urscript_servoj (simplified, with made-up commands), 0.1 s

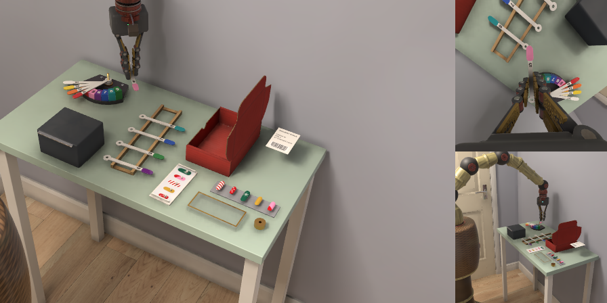R joints -11 43 23 62 0 51 -42, 752 136 120, 1 0 -100, -79 61 -1, 8. Torso joints 260. Camera -262 -800 1043, 65 39 -66, 57 -82 8
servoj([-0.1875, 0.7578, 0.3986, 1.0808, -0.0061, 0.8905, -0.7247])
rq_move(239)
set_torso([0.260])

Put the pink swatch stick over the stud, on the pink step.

servoj([-0.2527, 0.7423, 0.4074, 1.0975, -0.0041, 0.8784, -0.2827])
rq_move(255)
